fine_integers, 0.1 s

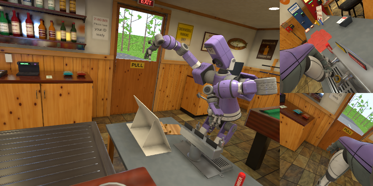R 523 -452 547, 4 -13 -99, -12 -99 12, 96, tips 15 -12 123, 21 106 124, 4 106 125, -12 107 122. L 407 255 240, 2 3 -100, -18 -98 -3, 0, tips 18 -42 123, 23 -50 124, 6 -54 125, -10 -43 56. Base. Camera 1264 805 670, -47 -83 -30, -88 45 12
52273,-45204,54655,30075,-1720,730,9600,1495,-1207,12305,2109,10569,12422,400,10636,12531,-1250,10673,12161,40689,25479,24012,-30978,2820,-330,0,1788,-4188,12283,2288,-4977,12428,578,-5414,12469,-990,-4276,5590,0,0,0

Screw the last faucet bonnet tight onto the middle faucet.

52264,-45195,54678,30074,-1721,731,9600,1495,-1207,12305,2111,10569,12423,395,10636,12531,-1255,10673,12161,40688,25478,24023,-30979,2819,-331,0,1721,-5029,11966,2179,-4586,12285,559,-4889,12223,-988,-4279,5583,-17,-13,1
